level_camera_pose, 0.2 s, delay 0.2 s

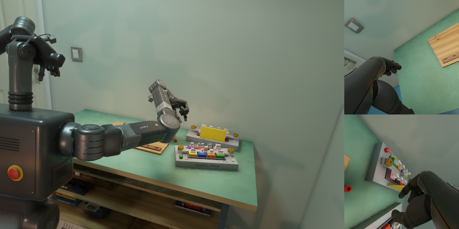R 97 447 1166, 44 80 -41, 68 0 73, 15, tips 15 25 124, 16 67 125, 6 43 74, -10 40 66, -21 39 59. L -530 238 1028, 0 100 0, -14 0 -99, 96, tips 15 12 123, 21 -106 124, 4 -106 125, -13 -107 122, -28 -104 102. Base. Camera 598, 3 34 94, 100 -9 0
R524612541544580459568500573015t500500500i500500500m500500500r500500500l500500500 L367559507500600500486500401096t500500500i500500500m500500500r500500500l500500500 B500500500

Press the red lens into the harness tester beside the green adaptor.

R516633549552571453568499574016t500501500i499502500r499500500
